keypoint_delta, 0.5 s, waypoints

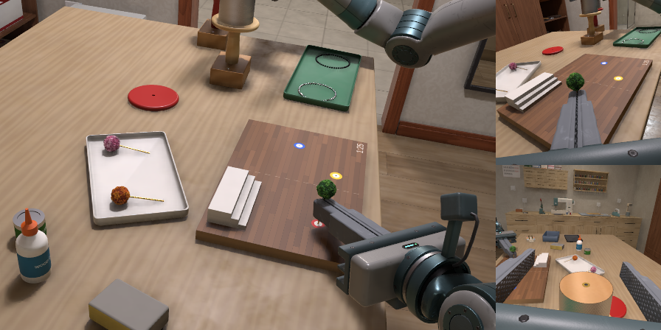R 12 273 961, -34 7 -94, -94 9 34, 128. L 143 416 536, -41 26 88, 91 0 42, 1. Camera 460, 6 55 83, 99 -11 0

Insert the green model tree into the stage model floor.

R500500500 L500505499497501499505501503
